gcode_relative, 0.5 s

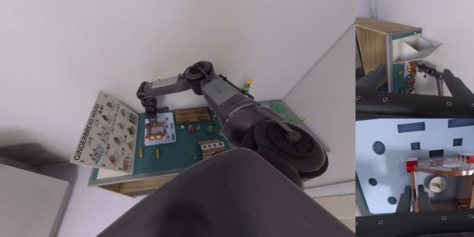R 572 -210 60, 0 0 -100, -86 50 0, 13. L 262 440 365, 66 -56 -50, 45 -23 86, 110. Base. Head -38 52. Camera 113 -44 714, 48 -38 -79, -61 -79 0

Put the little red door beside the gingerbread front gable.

T1 G91 G1 X-7.1 Y-6.7 Z39.5 A-0.1 B0.0 C-3.2 S12.9
